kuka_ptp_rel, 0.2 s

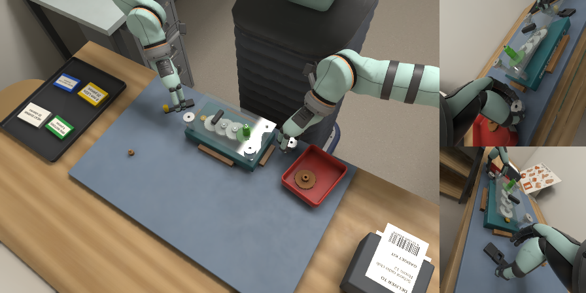R joints 62 69 -91 122 47 -35 49, 377 -161 880, 0 0 -100, 62 78 0, 55, tips 12 6 105, 18 73 106, 3 73 105. L joints 40 59 -74 132 36 -79 95, 343 149 866, 0 0 -100, -94 33 0, 20, tips 13 -22 104, 18 -55 105, 3 -54 105. Torso joints 313. Base. Camera 734 285 1558, -37 -34 -86, -55 83 -10

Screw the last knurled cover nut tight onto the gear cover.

R: GRIP(55.2)
L: PTP_REL {A1 0.09, A2 -2.54, A3 3.51, A4 2.97, A5 6.39, A6 -13.10, A7 9.70}
L: GRIP(5.8)
